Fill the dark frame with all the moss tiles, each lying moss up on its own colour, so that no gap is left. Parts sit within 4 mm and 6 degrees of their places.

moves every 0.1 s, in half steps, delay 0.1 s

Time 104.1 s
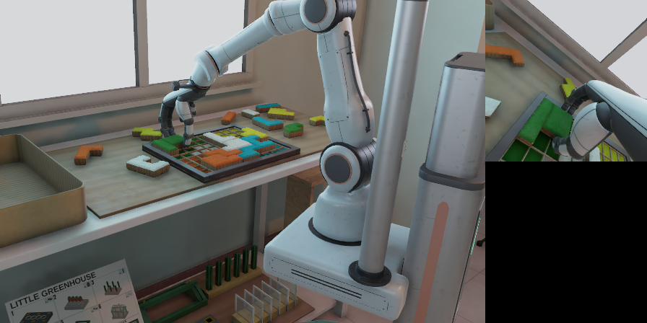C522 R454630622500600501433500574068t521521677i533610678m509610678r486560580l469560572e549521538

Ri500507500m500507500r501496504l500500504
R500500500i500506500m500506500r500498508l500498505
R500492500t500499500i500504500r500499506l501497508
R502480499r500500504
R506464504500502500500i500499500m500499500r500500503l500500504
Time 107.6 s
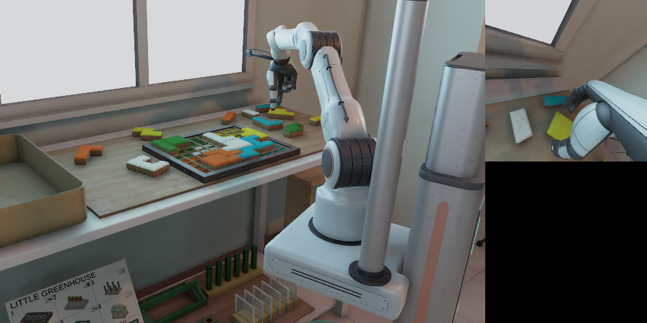C522 R537625724500600499519501598081t521515677i533618678m509618678r486557594l470555585e556552590

R499500498
hold
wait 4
R499496496
hold
hold
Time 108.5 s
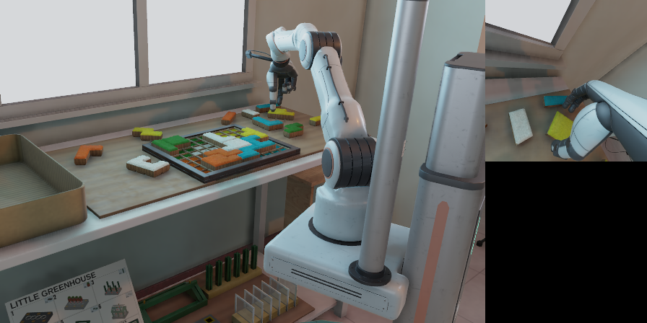C522 R537626724500600499520501598081t521515677i533618678m509618678r486557594l470555585e555552590

hold
R499514498t500504500i500496500m500496500
R499530498t500505500i500495500m500495500
R499534498i500495500m500495500
R499522498t500504500i500495500m500495500
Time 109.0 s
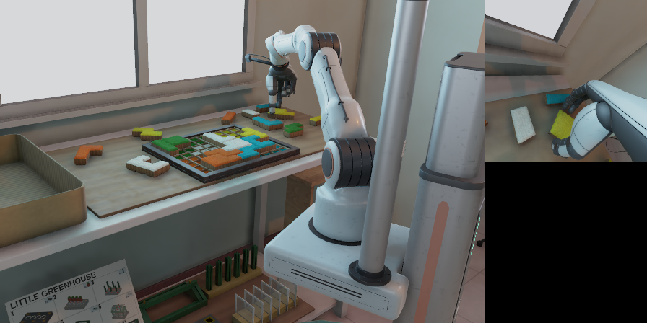C522 R537630724500600499520501598074t521519677i533614678m509614678r486557594l470555585e555553590

R501512497t500504500i500495500m500495500
R501506497t500504500i500495500m500495500
R501502497t500499500i500495500m500495500
Rt500504500i500499500m500498500l501500499
Rt501512499i500496500m500496499r500500497l501501497
